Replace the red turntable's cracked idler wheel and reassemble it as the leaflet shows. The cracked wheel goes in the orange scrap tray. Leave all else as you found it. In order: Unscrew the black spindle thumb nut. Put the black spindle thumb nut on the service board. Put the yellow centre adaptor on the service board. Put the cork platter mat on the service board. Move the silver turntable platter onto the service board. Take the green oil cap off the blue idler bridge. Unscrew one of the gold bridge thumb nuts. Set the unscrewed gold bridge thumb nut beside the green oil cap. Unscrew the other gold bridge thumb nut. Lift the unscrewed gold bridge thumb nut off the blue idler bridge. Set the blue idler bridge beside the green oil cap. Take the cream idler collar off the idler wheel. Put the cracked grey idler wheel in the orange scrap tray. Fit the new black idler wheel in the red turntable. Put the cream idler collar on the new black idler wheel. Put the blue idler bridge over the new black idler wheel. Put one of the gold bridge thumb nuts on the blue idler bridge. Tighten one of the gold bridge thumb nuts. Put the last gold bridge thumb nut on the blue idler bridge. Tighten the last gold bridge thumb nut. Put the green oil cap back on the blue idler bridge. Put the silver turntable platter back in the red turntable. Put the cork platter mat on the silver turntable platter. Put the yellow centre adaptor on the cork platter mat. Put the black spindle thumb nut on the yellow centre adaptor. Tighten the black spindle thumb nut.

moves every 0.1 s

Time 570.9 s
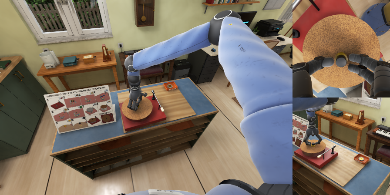C547 R480676393500600500465500406037t500470658i515529660m485530660e573537375 E493546

R499498499500449500500e489483499
R499500499499448500500
R499498499500448500500e489482498
R500499498500449500500
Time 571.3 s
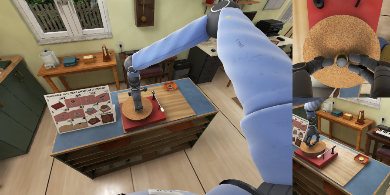C547 R480676393500600500540500408037t500470658i515529660m485530660e569530374 E493546

R500498499500449500500e488482497
R499498499500449500500
R499498499500449500500e486483497
R500498500500448500500
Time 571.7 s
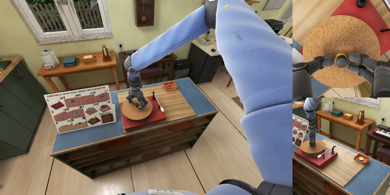C547 R480676393500600500592500460037t500470658i515529660m485530660e563521373 E493546

R500498499500449500500e484482496
R499499499500449500500
R499498499500448500500
R499498499499448500500e481484495
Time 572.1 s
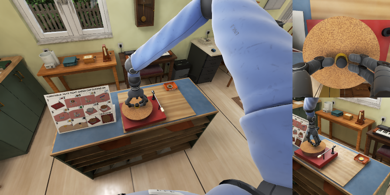C547 R480676394500600500594500534037t500470658i515529660m485530660e556513371 E493546

R500498498499448500500
R499498499500446500500
R500499498500446500500
R499498499500448500500e476485492
